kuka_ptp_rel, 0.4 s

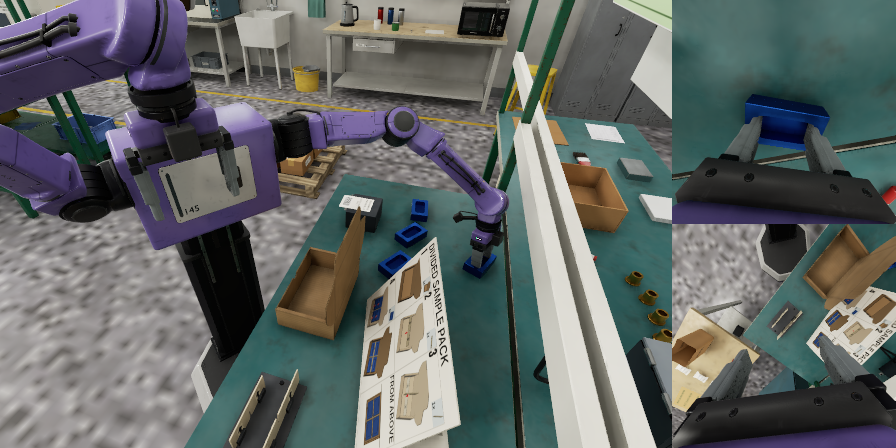R joints 149 23 69 82 95 131 -172, 417 -78 542, 0 0 -100, 0 100 0, 94. L joints 104 70 30 56 -37 -58 -2, 453 676 35, 12 3 -99, -22 98 0, 59. Torso joints 798. Base. Camera 862 -133 820, -65 42 -63, 55 84 0

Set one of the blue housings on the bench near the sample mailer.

R: PTP_REL {A1 0.05, A2 -0.12, A3 -0.03, A4 -0.18, A5 -0.02, A6 0.14, A7 -0.15}
L: PTP_REL {A1 22.79, A2 12.85, A3 -1.52, A4 13.60, A5 -18.03, A6 -15.06, A7 15.42}
L: GRIP(69.0)
